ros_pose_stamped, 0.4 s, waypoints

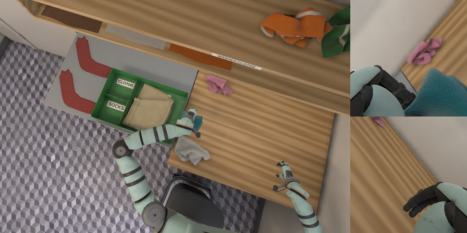R 507 -311 928, 0 0 -100, 99 15 0, 44, tips 13 11 104, 18 67 105, 4 68 105. L 585 236 988, 0 0 -100, -100 0 0, 12, tips 13 -16 105, 18 -41 105, 4 -42 107. Base. Camera 343 229 2073, 19 8 -98, 39 -92 0
right_pose: {position: {x: 0.5072, y: -0.3107, z: 0.9283}, orientation: {x: -0.651, y: -0.759, z: 0.001, w: 0.002}}
right_gripper: {position: 0.0438}
right_thumb: {thumb_x: 0.0126, thumb_y: 0.0111, thumb_z: 0.1045}
right_index: {index_x: 0.0175, index_y: 0.0673, index_z: 0.1051}
right_middle: {middle_x: 0.0037, middle_y: 0.0678, middle_z: 0.1055}
left_pose: {position: {x: 0.5848, y: 0.2361, z: 0.9881}, orientation: {x: -0.709, y: 0.705, z: 0.000, w: 0.002}}
left_gripper: {position: 0.0124}
left_thumb: {thumb_x: 0.0135, thumb_y: -0.0161, thumb_z: 0.1050}
left_index: {index_x: 0.0184, index_y: -0.0407, index_z: 0.1051}
left_middle: {middle_x: 0.0036, middle_y: -0.0416, middle_z: 0.1067}
base: {forward: 0.0000, left: 0.0000, turn_left: 0.000}

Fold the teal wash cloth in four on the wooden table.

right_pose: {position: {x: 0.5071, y: -0.3103, z: 0.9285}, orientation: {x: -0.651, y: -0.759, z: -0.005, w: 0.002}}
right_gripper: {position: 0.0444}
right_thumb: {thumb_x: 0.0127, thumb_y: 0.0103, thumb_z: 0.1047}
right_index: {index_x: 0.0175, index_y: 0.0675, index_z: 0.1051}
right_middle: {middle_x: 0.0037, middle_y: 0.0680, middle_z: 0.1055}
left_pose: {position: {x: 0.5650, y: 0.1507, z: 0.9708}, orientation: {x: -0.712, y: 0.702, z: -0.001, w: 0.002}}
left_gripper: {position: 0.0000}
left_thumb: {thumb_x: 0.0160, thumb_y: -0.0553, thumb_z: 0.0900}
left_index: {index_x: 0.0144, index_y: -0.0188, index_z: 0.0927}
left_middle: {middle_x: 0.0046, middle_y: -0.0279, middle_z: 0.0987}
base: {forward: 0.0000, left: -0.0009, turn_left: 0.000}
